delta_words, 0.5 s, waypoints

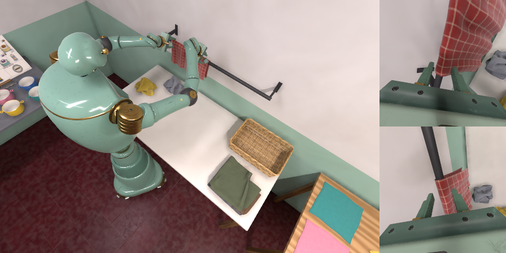R 133 795 985, 41 76 50, -49 65 -58, 44. L -71 813 1154, 55 49 67, -32 87 -38, 43. Base. Camera 1288, 5 86 51, 100 -6 0

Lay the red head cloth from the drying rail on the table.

R right 15 down 26 away 18 tipnear 4 tipleft 3 L right 14 down 12 away 17 B500500500
